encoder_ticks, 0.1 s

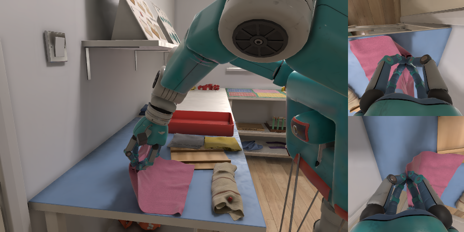R joints 112 44 -91 93 88 -72 -59, 566 -100 159, 40 -1 -92, -61 74 -28, 0, tips 0 -4 123, 8 0 126, 0 8 127, -6 0 125. L joints 119 43 -110 96 -87 54 118, 564 112 110, 39 -2 -92, 69 67 28, 3, tips 0 7 119, 8 0 120, 0 -9 120, -8 0 120. Torso joints 297. Base. Camera 405 646 371, 12 -96 -24, -99 -13 0
3325,2548,1009,3101,3053,1226,1381,0,0,-4,123,8,0,126,0,8,127,-6,0,125,3405,2536,792,3136,1062,2668,3394,3,0,7,119,8,0,120,0,-9,120,-8,0,120,297,0,0,2048

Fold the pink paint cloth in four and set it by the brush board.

3310,2536,1004,3074,3038,1239,1369,0,0,20,106,-29,0,94,0,-31,95,28,0,95,3389,2521,790,3107,1053,2659,3387,0,0,-4,111,-15,0,103,0,15,103,14,0,104,297,0,0,2048
